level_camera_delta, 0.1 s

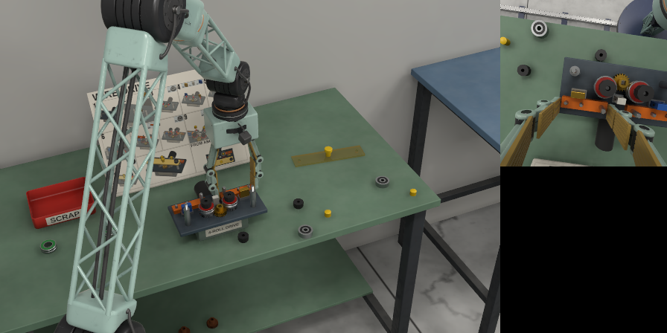R -85 1214 1484, 0 100 0, -93 0 -37, 98. Base. Camera 1298, -2 61 79, 100 4 0

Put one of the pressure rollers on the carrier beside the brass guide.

R500499500500500500508 B500500500
